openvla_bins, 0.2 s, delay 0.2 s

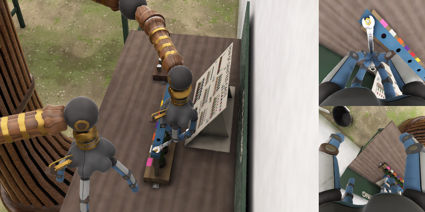R -178 218 1129, 2 71 71, 17 -70 69, 195, tips 0 -110 179, 109 0 179, 0 109 179, -109 0 179. L 69 110 1482, 1 71 70, -97 -17 18, 5, tips 0 12 178, 14 -3 178, 2 -13 177, -13 3 177. Base. Camera 1328, -2 -71 -71

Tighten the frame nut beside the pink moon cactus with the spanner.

128 128 128 128 128 128 255 128 128 128 128 128 128 128 128 128 128 128 128 132 133 123 127 142 143 0 128 128 128 128 128 128 128 128 128 128 128 128 128 128 128
